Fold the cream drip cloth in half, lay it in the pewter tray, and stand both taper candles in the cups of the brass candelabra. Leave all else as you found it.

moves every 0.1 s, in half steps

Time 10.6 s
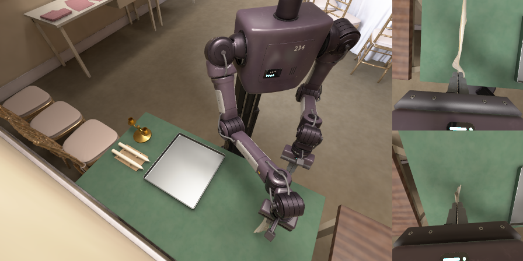C553 R561702293501600500416501554002e529663376 L591702341491596474416506554002e630674436

R503480497 L504480499
L502494501
hold
hold
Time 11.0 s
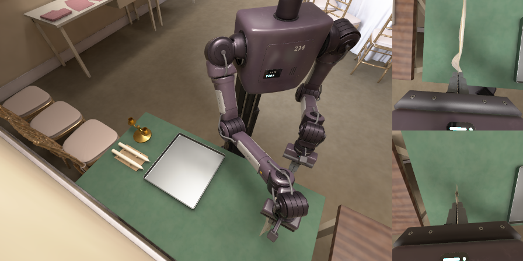C553 R561699293501600500416501554002e529662375 L592699341490596472416507553002e630674436

hold
hold
B496495500
B490487500
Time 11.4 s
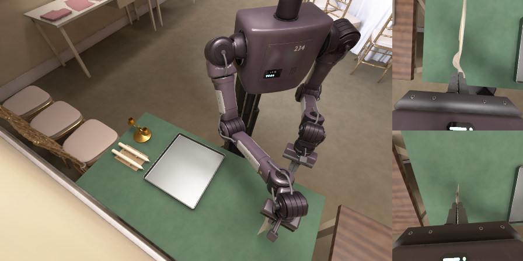C553 R561699293501600500416500554002e528662376 L592700341490596472416507553002e630674436

B483479501
B477471501
B471463501
B467457501
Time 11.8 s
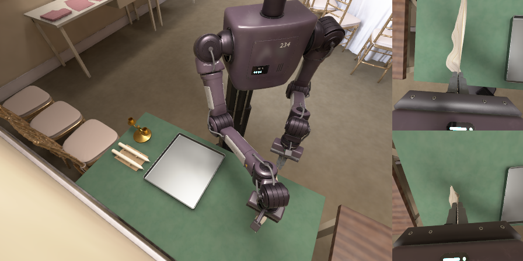C553 R548699301501600500416501554002e515662384 L578699349490596472416507553002e617674444

R498498500500500498500 B463452501
R500498500 B461450501
B460449502
B461449502
